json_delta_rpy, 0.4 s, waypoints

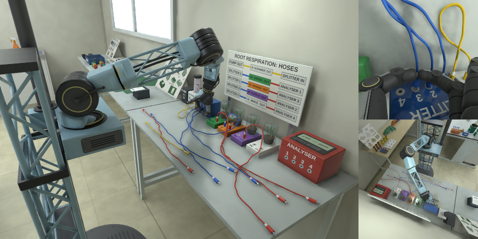R 817 297 45, 2 34 -94, -6 94 34, 0, tips 0 -15 158, 30 113 167, 0 8 160, -30 114 166. Base. Camera -23 -839 659, 46 78 -43, 86 -51 0

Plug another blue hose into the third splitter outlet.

{"arm": {"position": {"x": 6.9, "y": 1.6, "z": 1.3}, "rotation": {"roll": 0.0, "pitch": -0.1, "yaw": 0.0}, "thumb": {"thumb_x": 0.0, "thumb_y": 5.0, "thumb_z": -1.9}, "index": {"index_x": 0.0, "index_y": 3.9, "index_z": -3.4}, "middle": {"middle_x": 0.0, "middle_y": -6.6, "middle_z": -3.5}, "ring": {"ring_x": 0.0, "ring_y": -3.6, "ring_z": 1.9}}, "base": {"forward": 0.1, "left": 0.0, "turn_left": 0.0}}
